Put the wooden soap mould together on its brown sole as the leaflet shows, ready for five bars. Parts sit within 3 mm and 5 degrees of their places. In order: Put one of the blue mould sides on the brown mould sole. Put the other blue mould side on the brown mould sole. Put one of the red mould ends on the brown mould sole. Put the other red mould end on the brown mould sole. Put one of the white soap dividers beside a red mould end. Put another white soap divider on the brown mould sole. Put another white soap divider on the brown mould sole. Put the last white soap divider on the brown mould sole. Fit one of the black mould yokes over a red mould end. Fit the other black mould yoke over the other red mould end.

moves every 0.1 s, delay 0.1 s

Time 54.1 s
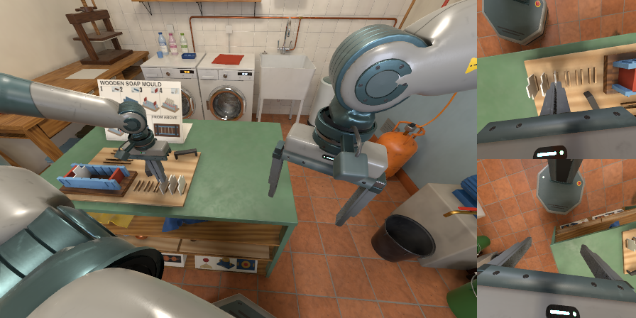C544 R535583298500600500412500547128e611490271 L428630354500600500400500507003e363523315

L499488499
L493477500
L483466500
L467462501
L452464502
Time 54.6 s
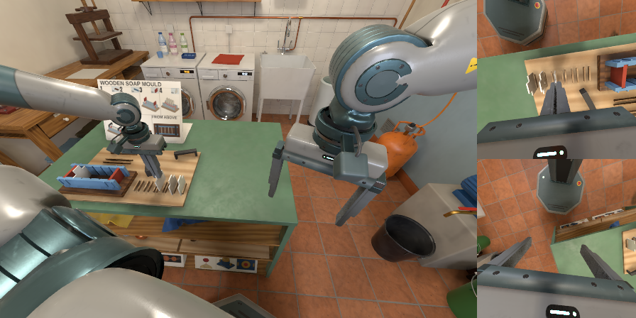C544 R535583298500600500412500547128e611490271 L425623354500600500400500507003e363517312

L439471504
L432478505
L428483505
L428485504
L428485504
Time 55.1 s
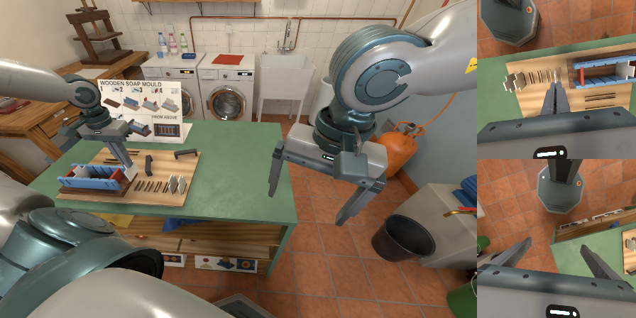C544 R535583298500600500412500547128e612490271 L399613357501600500400501507003e361503294

L428485504
L428486504
L428488505
L434494504
L444500503
